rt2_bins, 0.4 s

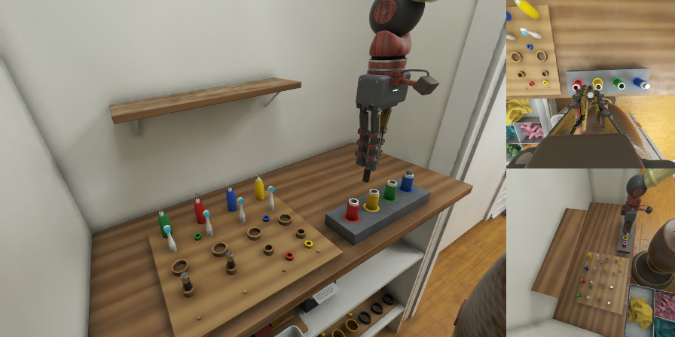R 438 5 176, 0 2 -100, -18 -98 -1, 12. Base. Camera 220 510 432, 70 -54 -47, -64 -76 -7

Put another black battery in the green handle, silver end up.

0 112 75 131 128 128 128 255 128 128 128
